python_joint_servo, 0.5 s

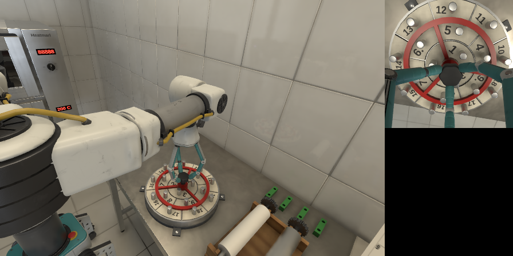R joints 78 98 -79 101 -89 87 -58, 362 -542 88, 0 0 -100, -49 -87 0, 30, tips 0 -19 199, 21 12 199, -18 12 199. Torso joints 370. Base. Camera 6 -819 543, 70 50 -51, 61 -79 7
arm.servo_j([1.357, 1.713, -1.376, 1.760, -1.555, 1.517, -1.008])
arm.gripper.move(0.030)
arm.move_thumb(0.000, -0.019, 0.199)
arm.move_index(0.021, 0.012, 0.199)
arm.move_middle(-0.018, 0.012, 0.199)
torso.move(0.370)
base.move(0.000, 0.000, 0.000)

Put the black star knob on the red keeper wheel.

arm.servo_j([1.363, 1.707, -1.384, 1.744, -1.554, 1.519, 0.213])
arm.gripper.move(0.015)
arm.move_thumb(0.000, -0.003, 0.194)
arm.move_index(-0.005, 0.001, 0.190)
arm.move_middle(0.006, -0.002, 0.190)
